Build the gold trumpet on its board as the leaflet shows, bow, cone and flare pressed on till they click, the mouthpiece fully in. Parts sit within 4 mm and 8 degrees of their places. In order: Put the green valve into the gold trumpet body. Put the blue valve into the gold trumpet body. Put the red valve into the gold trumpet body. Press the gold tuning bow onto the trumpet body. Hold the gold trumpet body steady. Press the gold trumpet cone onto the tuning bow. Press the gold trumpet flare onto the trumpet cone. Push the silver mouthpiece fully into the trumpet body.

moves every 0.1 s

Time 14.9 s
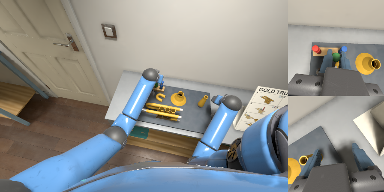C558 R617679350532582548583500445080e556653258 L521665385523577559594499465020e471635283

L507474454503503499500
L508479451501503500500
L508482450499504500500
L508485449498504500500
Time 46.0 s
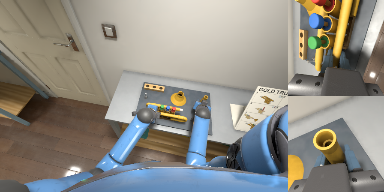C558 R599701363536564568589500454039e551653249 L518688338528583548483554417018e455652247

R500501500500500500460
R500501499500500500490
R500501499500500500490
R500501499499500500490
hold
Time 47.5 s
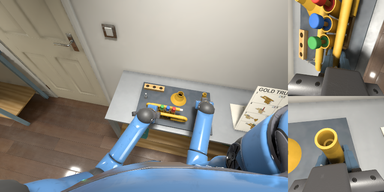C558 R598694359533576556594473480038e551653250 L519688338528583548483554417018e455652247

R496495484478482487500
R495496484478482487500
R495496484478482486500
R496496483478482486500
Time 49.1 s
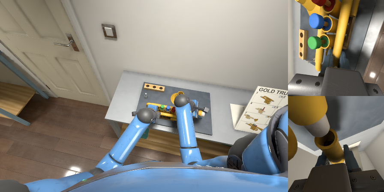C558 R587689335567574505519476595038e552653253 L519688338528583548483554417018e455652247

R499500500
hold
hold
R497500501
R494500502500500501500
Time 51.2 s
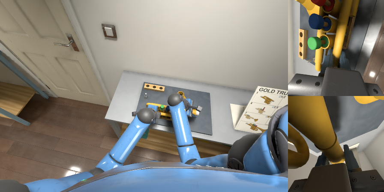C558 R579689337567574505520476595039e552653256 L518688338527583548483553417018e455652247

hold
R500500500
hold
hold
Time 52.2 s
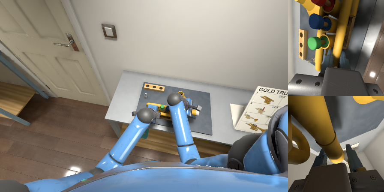C558 R578687337566575505520476595050e552653256 L518688338527583548482553417018e455652247

R482479499501500501500
R481477502504499507500
R484478506507498513500
R491483510510499517500
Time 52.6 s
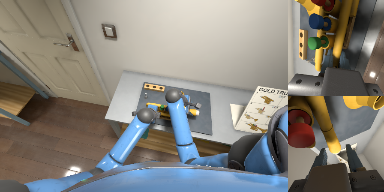C558 R570677338558581511521473594050e552653257 L519688338528583548483553417018e455652247

R496489515511499520513
R500493518511499522500
R501494521511499522500
R501495523511499522500
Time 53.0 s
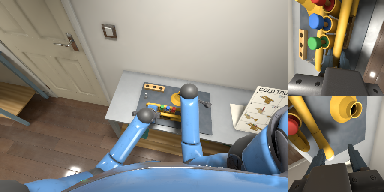C558 R569674346530592526530466589063e552653258 L518688338527583548482553417018e455652247

R501496524511499522500
R500498524510499522500
R500500524509499523500
R499502524508499523500
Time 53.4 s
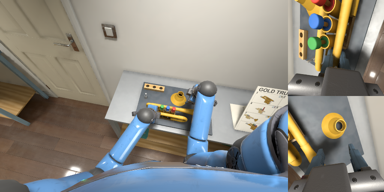C558 R569673356497592539541465584063e555653263 L518688338527583548482553417018e455652247

R497504522506500523500
R495506520505500524500
R495508518505500524500
R494509515503501524500
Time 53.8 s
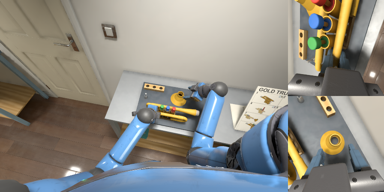C558 R567676365465581546552476582063e559652268 L518688338527583548482553417018e455652247

R492510512502501524500
R492510510502502523500
R492509508501502521500
R494506505500502516500
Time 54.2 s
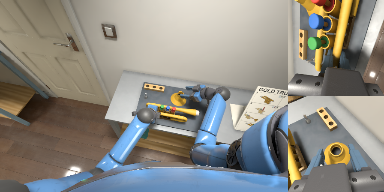C558 R564680370440563549560494580063e562651271 L518688338527583548482553417018e455652247

R496504502500501510500
R498502501500501505500
hold
hold
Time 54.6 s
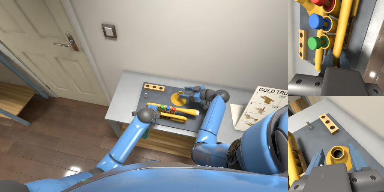C558 R563681371435557550561500579063e563651272 L519688338528583548482553417018e455652247

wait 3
R499500499
hold
R500500500
hold
hold
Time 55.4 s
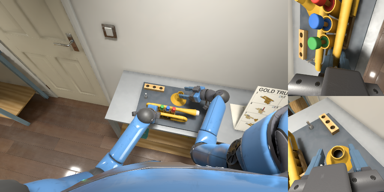C558 R563681371435557550561500579063e562651272 L519688338528583548482553417018e455652247

R499503501
R497507503
R495512505500499500500
R493514506501499500460
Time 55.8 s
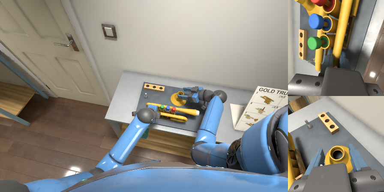C558 R561685373435557550561500580063e563651273 L518688338528583548482553417018e455652247

R494512505501500500460
R496509503500500500460
hold
R500501500500500499460
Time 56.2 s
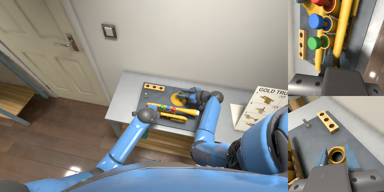C558 R560688374435557550560500580042e562651273 L519688338528583548482553417018e455652247

R500500500500500499460
R500500500500500500490
R500500500500500500490
R500500500500500500490
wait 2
R500495500
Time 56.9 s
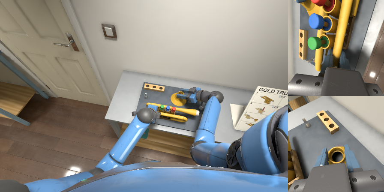C558 R560688374435557550560500580042e562651273 L518688338528583548482553417018e455652247

R502489500500500498500
R510484497498500491500
R518481493496500484500
R524482488494499480500
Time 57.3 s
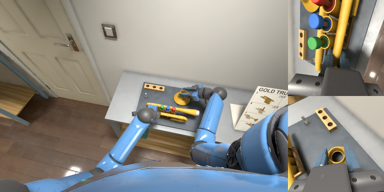C558 R564682372443567548560494580042e562651273 L519688338528583548482553417018e455652247

R527486485494499478500
R529490482494499477500
R529495479494499477500
R529498477494500477500
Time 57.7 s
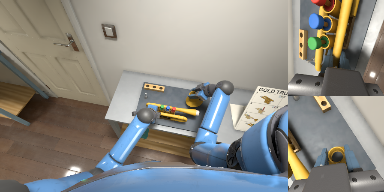C558 R577677365469586541555481582042e561651272 L519688338528583548483553417018e455652247

R528501475494500477500
R527505474494499477500
R526507473493499476500
R523509471493499476500
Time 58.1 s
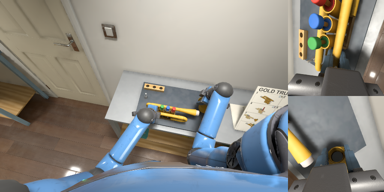C558 R589679353501595533545470584042e558652266 L519688338528583548483553417018e455652247

R520511470494499477500
R517512471494499477500
R512513471494500476500
R502513475494500476500
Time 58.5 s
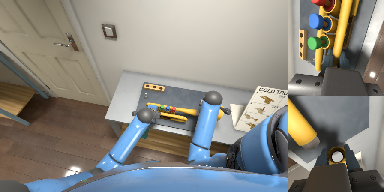C558 R596684340534591524533464587042e552653253 L518688338528583548483553417018e455652247

R492512480494499477500
R482507489495499480500
R477503496496499483500
R482501500497500490500
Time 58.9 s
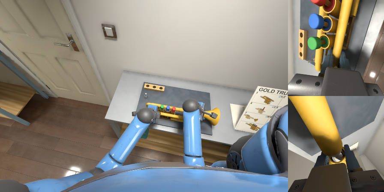C558 R589687335561577519520462590042e552653245 L519689338528583548483553417018e455652247

R489501501
hold
R499500500
R500500500
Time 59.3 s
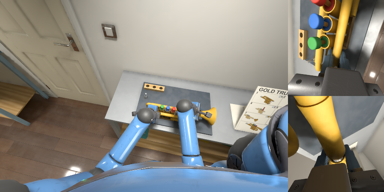C558 R586687335563576518519463591042e552653245 L518688338528583548482553417018e455652247

hold
hold
R498500502
R495500503
R494500502
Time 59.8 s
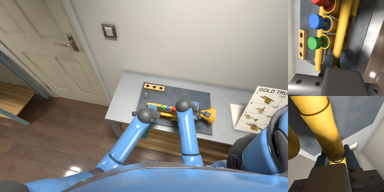C558 R585688336563576518519463591042e553653246 L518688338528583548483553417018e455652247

R493499502
R490500502
R487500502
R485500503
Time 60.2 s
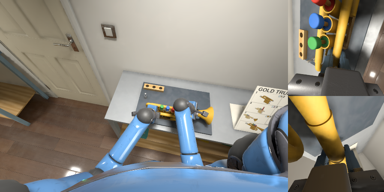C558 R582688336563576518519463591042e552653247 L518688338527583548482553417018e454652247

R488499503
R493499502 L501500500
R496500501 L502500500
R494500501 L504499499
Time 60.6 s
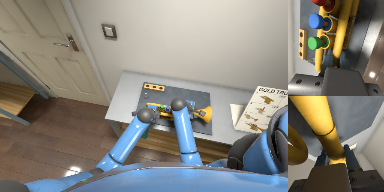C558 R580688337563575518519463591042e553653248 L518688338527583548483553417018e455652247

R493500501 L505500499
R492499501500499501500
hold
hold
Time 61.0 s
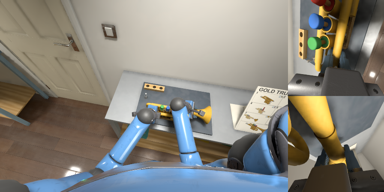C558 R579688337563575517519463591041e553653248 L519689338527583548483554417018e455652246

hold
hold
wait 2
R498499500 L503499501
R500500499500499501513 L501499501
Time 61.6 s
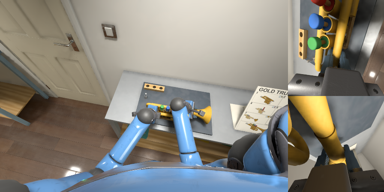C558 R579688337563576518519463591041e553653248 L518689338527583548483553417018e455652247

R501500499
L500499501
R500499500
hold
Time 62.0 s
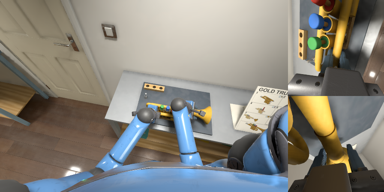C558 R579688337562576518519463591054e553653248 L518689338527584548482553417018e455652247

hold
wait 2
R497496499
R493492498
R487485497
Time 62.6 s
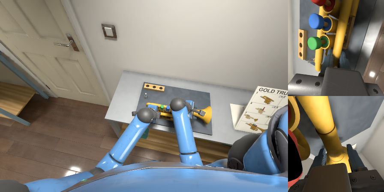C558 R578686337562576518519463591054e553653248 L518688338527584547482553417018e455652247

R483479496502502501500
R484475501509508505500
R489474507517515510500
R498476512522522514500
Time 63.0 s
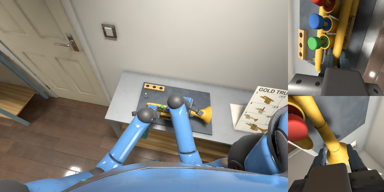C558 R571675337559578522532453582054e553653250 L518689338527584547482553417018e455652247

R508480514524527516540
R516486513523530517500
R521490510521531516500
R524495506519533516500
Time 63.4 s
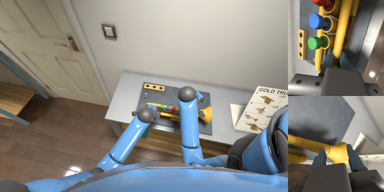C558 R577669342549583526574445539054e552653255 L518688338527584547482553417018e455652247

R526498504518534516500
R527502502516534515500
R527504500515534515500
R526506498515535515500
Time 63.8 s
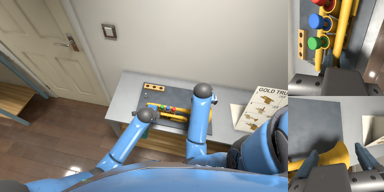C558 R589669344541588524591463482094e553653259 L518688338527584547482553417018e455652247

R526508496514536515500
R526510495512536516500
R525512495511536516500
R523514493510536516500
